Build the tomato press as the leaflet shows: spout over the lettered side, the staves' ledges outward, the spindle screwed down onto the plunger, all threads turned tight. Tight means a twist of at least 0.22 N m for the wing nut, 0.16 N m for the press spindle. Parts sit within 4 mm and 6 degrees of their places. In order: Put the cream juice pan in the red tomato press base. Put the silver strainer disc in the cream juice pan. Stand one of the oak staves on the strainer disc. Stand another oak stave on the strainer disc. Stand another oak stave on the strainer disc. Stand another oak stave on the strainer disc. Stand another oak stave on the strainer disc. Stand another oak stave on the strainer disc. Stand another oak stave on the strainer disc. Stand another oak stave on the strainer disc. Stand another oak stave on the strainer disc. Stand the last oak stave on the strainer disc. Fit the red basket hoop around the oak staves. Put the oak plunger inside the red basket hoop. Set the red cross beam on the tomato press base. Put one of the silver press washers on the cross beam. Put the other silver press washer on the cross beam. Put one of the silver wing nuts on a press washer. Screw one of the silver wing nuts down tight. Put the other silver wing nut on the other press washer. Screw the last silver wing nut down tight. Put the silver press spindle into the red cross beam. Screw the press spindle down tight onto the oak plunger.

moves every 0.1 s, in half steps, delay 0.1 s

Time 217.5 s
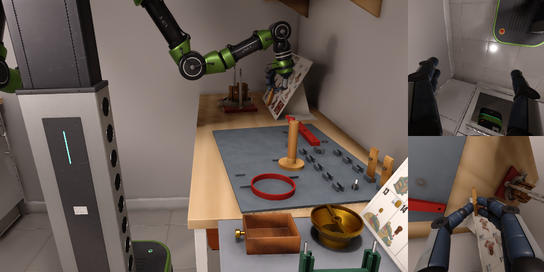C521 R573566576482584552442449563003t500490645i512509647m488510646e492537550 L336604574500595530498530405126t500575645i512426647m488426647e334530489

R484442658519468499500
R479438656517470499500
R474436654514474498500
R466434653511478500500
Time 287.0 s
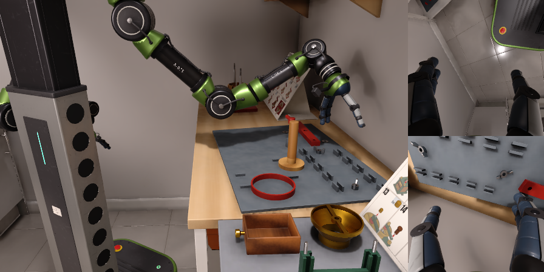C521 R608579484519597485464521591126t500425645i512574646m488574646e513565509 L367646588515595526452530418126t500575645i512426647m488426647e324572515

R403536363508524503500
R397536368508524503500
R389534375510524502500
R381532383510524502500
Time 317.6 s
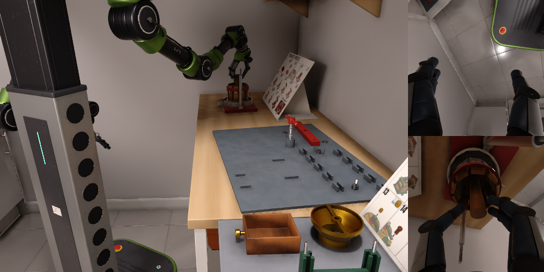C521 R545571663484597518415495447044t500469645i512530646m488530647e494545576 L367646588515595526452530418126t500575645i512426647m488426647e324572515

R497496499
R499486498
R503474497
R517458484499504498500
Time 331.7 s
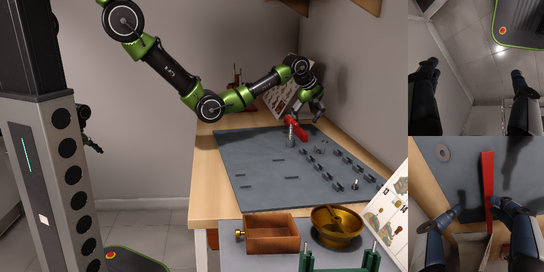C521 R599595542499598519400500497048t500467646i512532647m488532647e503568512 L362646576515595526452530418126t500575645i512426647m488426647e319572503

R471508555471494499500
R472518553473494498500
R478528542478494499500
R490532522
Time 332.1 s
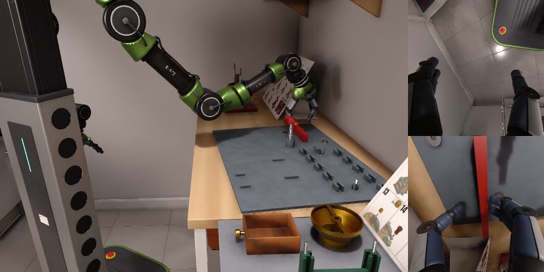C521 R595597551500600504400500494048t500467646i512532647m488532647e501568519 L362646576515595526452530418126t500575645i512426647m488426647e319572503

R498528510
R505518502
R512504502
R513494501
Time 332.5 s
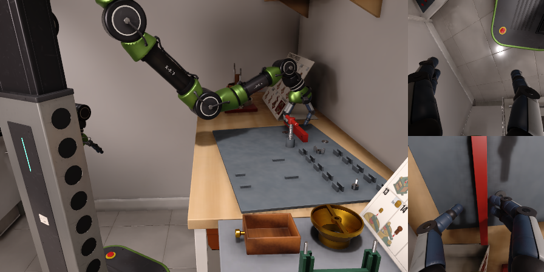C521 R595602553500600500400500492048t500467646i512532647m488532647e500568520 L362646576515595526452530418126t500575645i512426647m488426647e319572503

R513490501
R513488499
R513488501m500498500
R513488501i500497499m500497500
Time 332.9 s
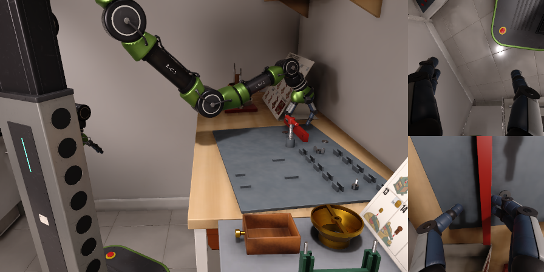C521 R598601553500600500400500492050t500467646i512534647m488534647e503565520 L362646576515595526452530418126t500575645i512426647m488426647e319572503

R513490501
R513492501i500497499m500497500
R513492501i500499500m500499500
R508490499504500500500
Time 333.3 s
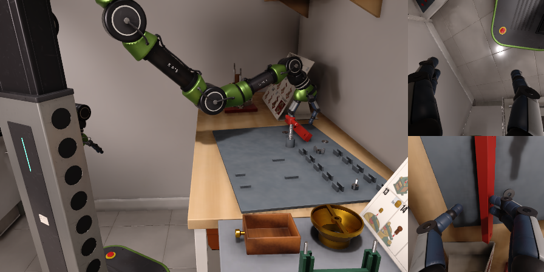C521 R601599553500600500400500492047t500467646i512531646m488531647e505563521 L362646576515595526452530418126t500575645i512426647m488426647e319572503

R501486497511500500500m500501500
R490480496520500500500i500501500
R480476493529500501500
R477476492529500503500
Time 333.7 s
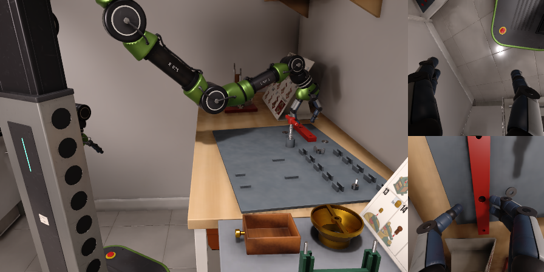C521 R601597553500600508400500492047t500467646i512532646m488532647e505565518 L362646576515595526452530418126t500575645i512426647m488426647e319572503

R480478493525500503500
hold
R493492499
hold
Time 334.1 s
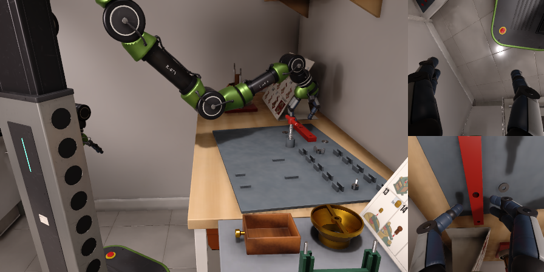C521 R599594552499598521400500492048t500467646i512532646m488532647e503567515 L362646576515595526452530418126t500575645i512426647m488426647e319572503

hold
hold
hold
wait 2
R497508499
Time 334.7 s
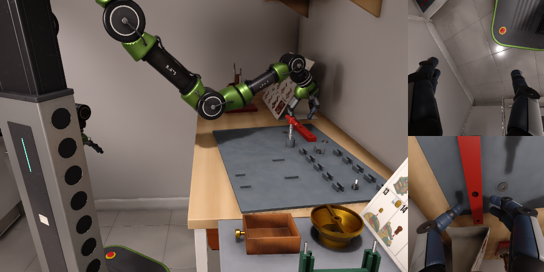C521 R598594552498598521400500492048t500467646i512532646m488532647e503567515 L362646576515595526452530418126t500575645i512426647m488426647e319572503

R497518499
R498532496
R498540496
R498544496
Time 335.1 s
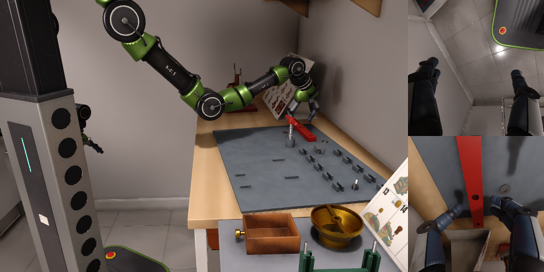C521 R599599552498598521400500492048t500467646i512532646m488532647e503568515 L362646576515595526452530418126t500575645i512426647m488426647e319572503

R497540497
R497530499
R497518499
R497508499
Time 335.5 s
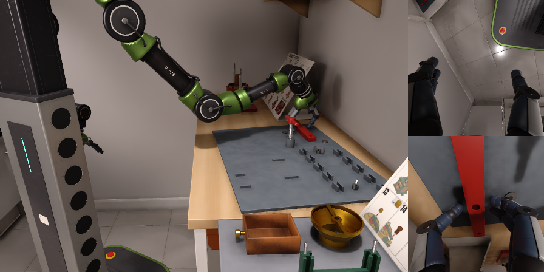C521 R599605552498598521400500492048t500467646i512532646m488532647e501569514 L362646576515595526452530418126t500575645i512426647m488426647e319572503

hold
hold
Rt500505500i500496501m500495500
hold
Rt500505500i500495500m500495500
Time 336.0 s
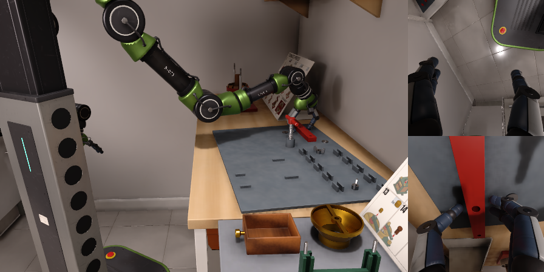C521 R599606552498598521400500492045t500469646i512532647m488530647e501569514 L362646576515595526452530418126t500575645i512426647m488426647e319572503

Rt500505500i500494500m500495500
Rt500505500i500494500m500495500
Rt500505500i500495500m500495500
Rt500505500i500495500m500494500
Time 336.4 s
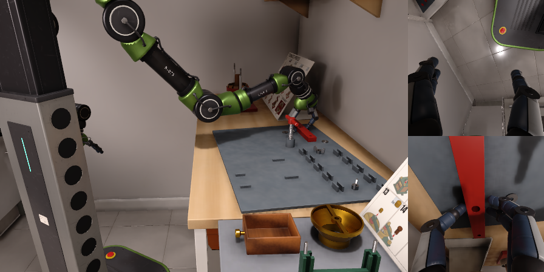C521 R599606552498598521400500492034t500475646i512528647m488524647e501569514 L362646576515595526452530418126t500575645i512426647m488426647e319572503

Rt500500499i500494500m500495500
Rt500499500m500499500
Ri500495500
Ri500494500
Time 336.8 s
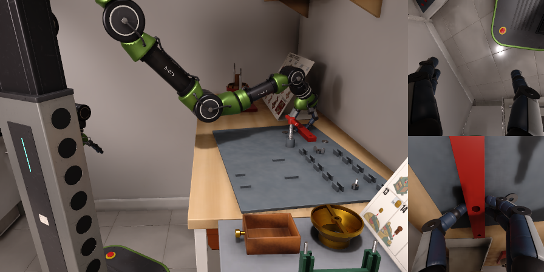C521 R598605552498598521400500492031t500475646i512522647m488522647e501569514 L362646576515595526452530418126t500575645i512426647m488426647e319572503

hold
Rt500506498i500495498m500494498
Rt500519493i500486495m500485495
Rt500529487i500478491m500476491
Rt500531484i500475489m500474489
R497496499t500530485
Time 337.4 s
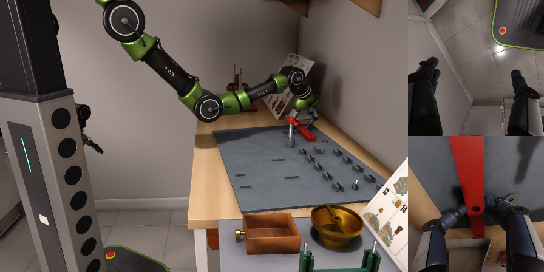C521 R599606552498598521400499492025t500478644i512520646m488520646e501569514 L362646576515595526452530418126t500575645i512426647m488426647e319572503

R497490499t500527487i500477491m500476490
R497484499t500521492i500482494m500481493
R497474499t500522491i500481493m500480493
R497468499t500525489i500479492m500478491
R497466499t500528487i500476490m500475490
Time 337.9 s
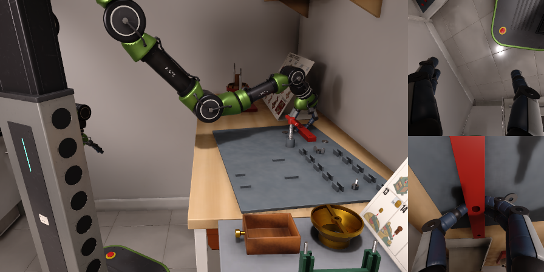C521 R599605552498598521400499492026t500478644i512521646m488521647e501569514 L362646576515595526452530418126t500575645i512426647m488426647e319572503

R497472499t500529486i500475489m500474489
R497474499
hold
hold
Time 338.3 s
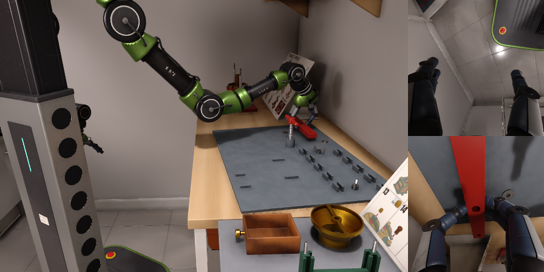C521 R599601552498598521400500492025t500478644i512521646m488521647e502568514 L362646576515595526452530418126t500575645i512426647m488426647e319572503

hold
hold
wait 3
R497470499
R496444502
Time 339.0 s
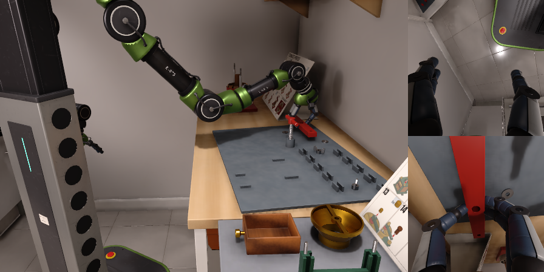C521 R599601552498598521400500492025t500478644i512521646m488521647e502568514 L362646576515595526452530418126t500575645i512426647m488426647e319572503

R493404509
R483374522
R468360548501500502500
R454360576499498503500
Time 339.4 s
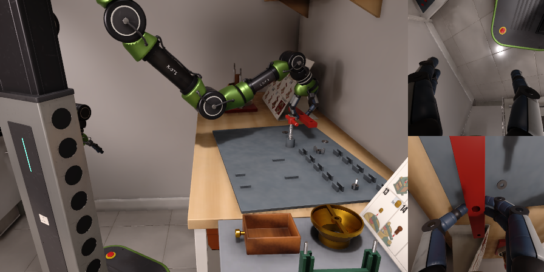C521 R598586554499598521400500493025t500478644i512521646m488521647e505564517 L362646576515595526452530418126t500575645i512426647m488426647e319572503

R440374601498498505500
R431386616498498505500
R425398627
R420406631500498504500
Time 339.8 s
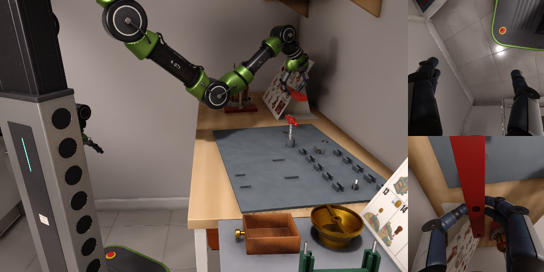C521 R590568569496598520400498492025t500478644i512521646m488520647e508559526 L362646576515595526452530418126t500575645i512426647m488426647e319572503

R419410634
R419414634499498503500
R418420636499500503500
R417424639
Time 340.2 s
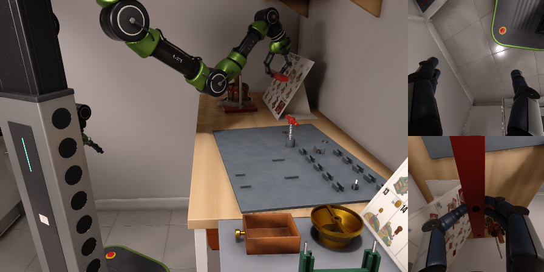C521 R577554592494598520400496491025t500478644i512521646m488521647e506551540 L362646576515595526452530418126t500575645i512426647m488426647e319572503

R415426640
R415428640
R413432640
R414438642502502499500
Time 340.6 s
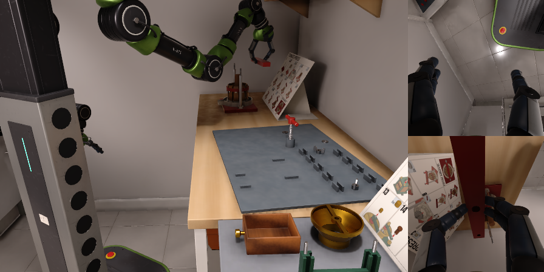C521 R563542616493598519401495491025t500478644i512521646m488521647e502540556 L362646576515595526452530418126t500575645i512426647m488426647e319572503

R412444643503502497500
R412454643
R415474638503502497500
R421502626505502496500
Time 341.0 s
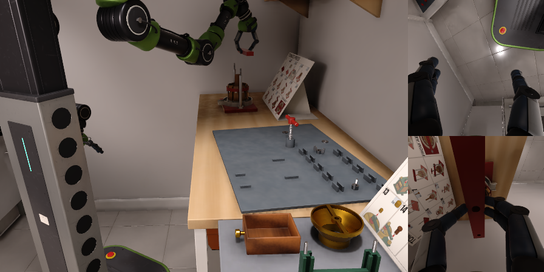C521 R547533645494598519400496492025t500478644i512521646m488521647e491523573 L362646576515595526452530418126t500575645i512426647m488426647e319572503

R436544596t500528487m500473488
R455578564
R476586532
R491572510
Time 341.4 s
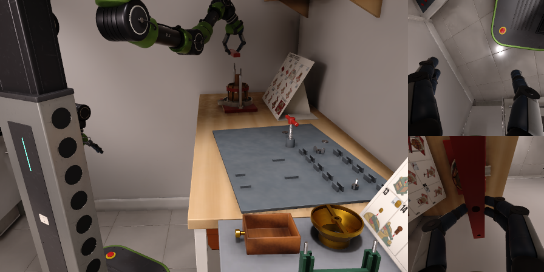C521 R537540661496598521400497493025t500478644i512521646m488520647e485520577 L362646576515595526452530418126t500575645i512426647m488426647e319572503

R499540498
R500514494501500497500
R498496494
hold
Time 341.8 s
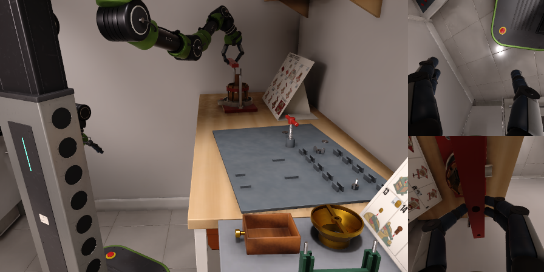C521 R537550663497598521400498493025t500478644i512521646m488520647e484525577 L362646576515595526452530418126t500575645i512426647m488426647e319572503

hold
hold
hold
R500492494
hold
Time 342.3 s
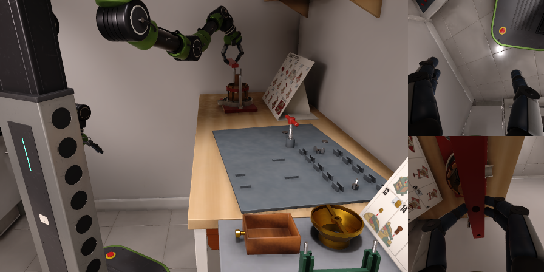C521 R536550663497598521400498493025t500478644i512521646m488520647e484525577 L362646576515595526452530418126t500575645i512426647m488426647e319572503

hold
hold
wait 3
R507492495
R518492497
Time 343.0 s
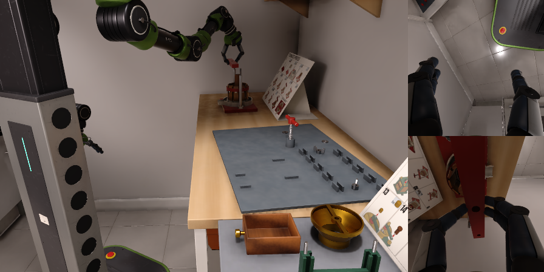C521 R537551662497598521400498493025t500478644i512521646m488520647e484525576 L362646576515595526452530418126t500575645i512426647m488426647e319572503

R529494497501500502500
R536494498501498502500
R531498496
R520502496
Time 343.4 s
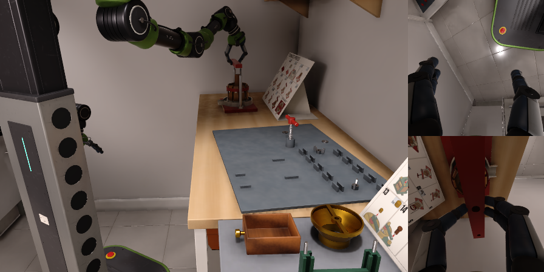C521 R543551662496598521400497492025t500478644i512521646m488520647e487520576 L362646576515595526452530418126t500575645i512426647m488426647e319572503

R507504497
R501506497
R498504496
R498502494
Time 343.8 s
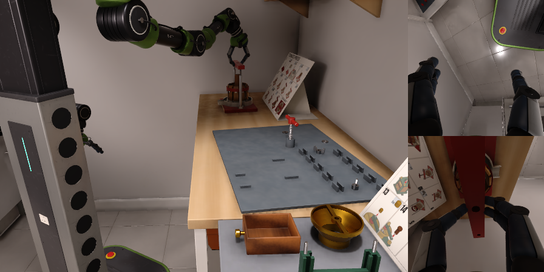C521 R544554663496598521400497492025t500478644i512521646m488520647e488520576 L362646576515595526452530418126t500575645i512426647m488426647e319572503

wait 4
R497492497
hold
R497496497
R497502497
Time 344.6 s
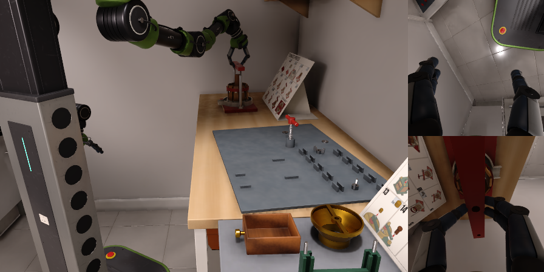C521 R544555662496598521400497492025t500478644i512521646m488520647e487521576 L362646576515595526452530418126t500575645i512426647m488426647e319572503

R498510496
R498516496
R498518496
R498516496
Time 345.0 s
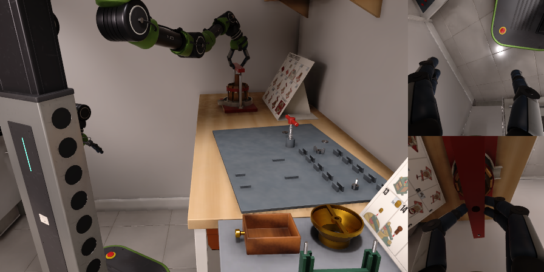C521 R544558663496598521400497492025t500478644i512521646m488520647e487523575 L362646576515595526452530418126t500575645i512426647m488426647e319572503

R496512495
hold
hold
R498496496
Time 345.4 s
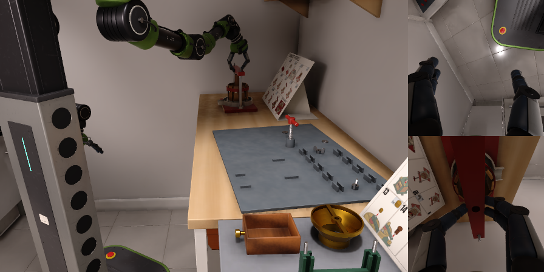C521 R544560662496598521400498492025t500478644i512521646m488520647e487524575 L362646576515595526452530418126t500575645i512426647m488426647e319572503

R498496496
hold
Rt500528488i500475489m500473487
R498502496t500515495i500487495m500485494
Rt500500499i500499500m500500501
Rt500499500i500501500m500501500
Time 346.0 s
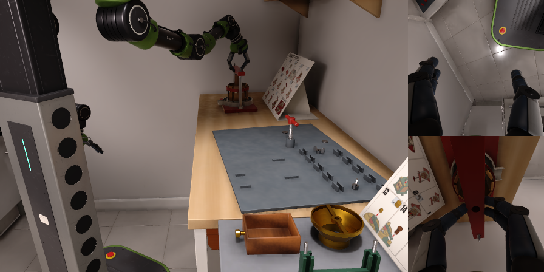C521 R544560662496598521400498492026t500478644i512521646m488520646e487524575 L362646576515595526452530418126t500575645i512426647m488426647e319572503

Rt500498500i500503500m500503500
Rt500497500i500504500m500504500
R499500498t500492501i500509500m500510500
Rt500491501
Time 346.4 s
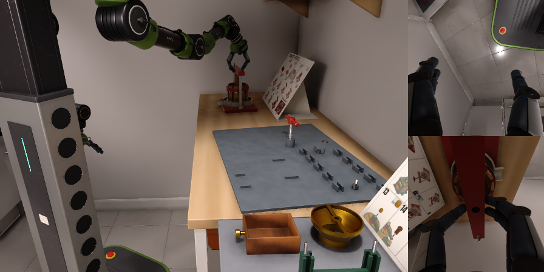C521 R544561662496598521400498492033t500474644i512524646m488524647e487524575 L362646576515595526452530418126t500575645i512426647m488426647e319572503

Rt500495501i500506500
Rt500498500
hold
R497494499
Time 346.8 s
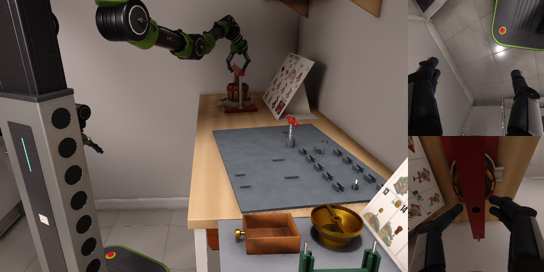C521 R544561662496598521400498492047t500467645i512531647m488532647e487524575 L362646576515595526452530418126t500575645i512426647m488426647e319572503

R497486499
R498474496
R498464496
R498462496
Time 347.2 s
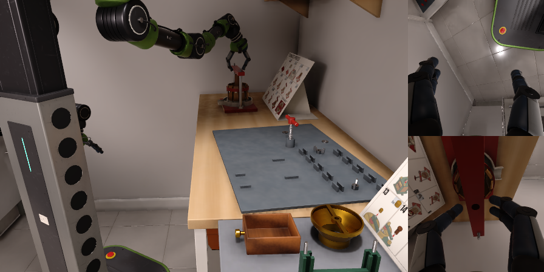C521 R544558662496598521400498492047t500467645i512532647m488532647e487523575 L362646576515595526452530418126t500575645i512426647m488426647e319572503

R498464496
R498474496
R499484498
hold
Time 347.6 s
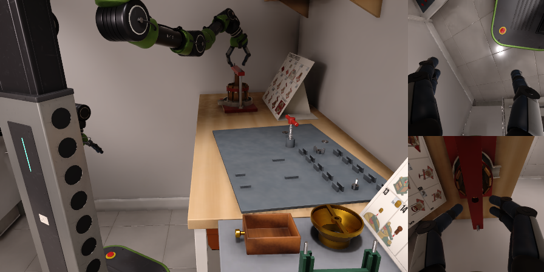C521 R544553662496598521400498492047t500467645i512532647m488532647e487520576 L362646576515595526452530418126t500575645i512426647m488426647e319572503

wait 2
Rt500499500i500501500
Rt500493502i500507502m500506501
Rt500480504i500520503m500519503
Rt500467502i500533502m500531502
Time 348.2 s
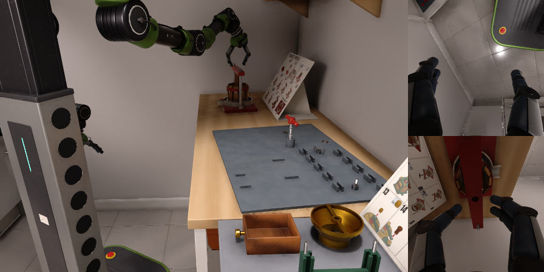C521 R544553662496598521400498492062t500460647i512539649m488539648e488520576 L362646576515595526452530418126t500575645i512426647m488426647e319572503

Rt500468499i500533499m500531499
Rt500477497i500524497m500524497
Rt500488497i500512497m500514497
hold
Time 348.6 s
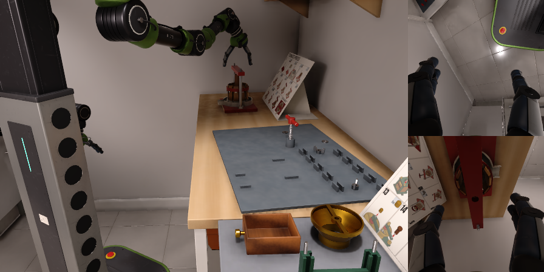C521 R544553662496598521400498492125t500428647i512571648m488570648e488520576 L362646576515595526452530418126t500575645i512426647m488426647e319572503

hold
R501502487500502500500t500503500i500497500m500497500
R504508472498504501500t500512500i500488500m500489500
R509518444498506501500
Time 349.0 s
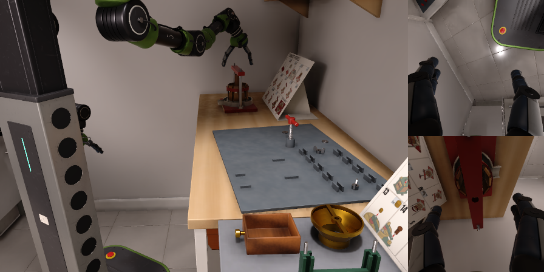C521 R544554661496598521400497493122t500430646i512569647m488569647e488522575 L362646576515595526452530418126t500575645i512426647m488426647e319572503

R514524418496508500500t500510499i500490499m500490499
R516536389496512500500t500510499i500490499m500490499
R517542369494514500500t500511500i500489500m500490500
R519548353494518500500t500512500i500488500m500489500
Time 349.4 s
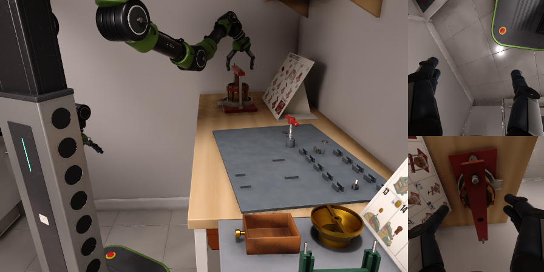C521 R546558648497598519400498498097t500442645i512556647m488557647e488534570 L362646576515595526452530418126t500575645i512426647m488426647e319572503

R522550345492518501500t500512498i500488498m500488499
R525552342492518501500t500512494i500488494m500489496
R528554343491518504500t500513488i500488488m500488490
R533558345490520502500t500513486i500488486m500487485
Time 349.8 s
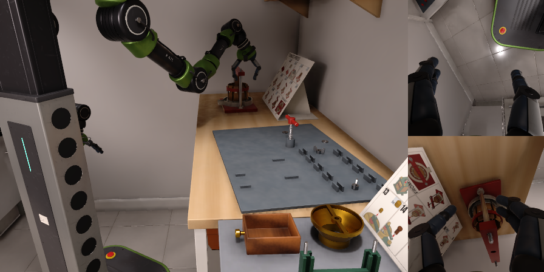C521 R550567621499599516400497509067t500457642i512541643m488543644e488553557 L362646576515595526452530418126t500575645i512426647m488426647e319572503

R538558347490522502500t500511490i500489490m500488488
R544560351490522502500t500510495i500490495m500489493
R547560354492522501500t500504498i500498499m500498500
R553564358492522501500t500504499i500497499m500496499
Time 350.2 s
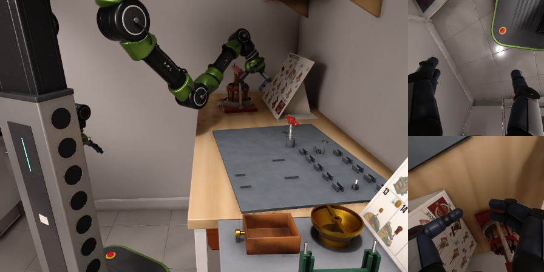C521 R558579592499599511403497523038t500472630i512527631m488528631e488567539 L362646576515595526452530418126t500575645i512426647m488426647e319572503

R559564361489522500500t500507497i500495498m500495498
R567566366489524500500t500512494i500490496m500490495
R571566370489524500500t500500501i500499500m500499500
R575568378491524499500t500496502
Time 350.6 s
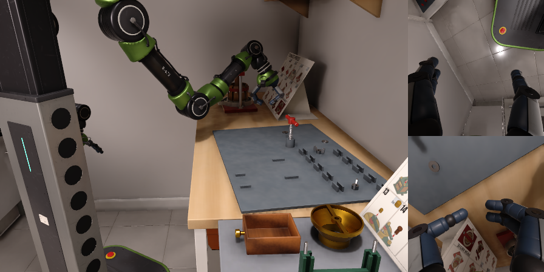C521 R568589571500600506406498535024t500480626i512521629m488522628e489572531 L362646576515595526452530418126t500575645i512426647m488426647e319572503

R570562388491522499500
R556550411493518499500t500497501
R538534436494512500500
R520518466
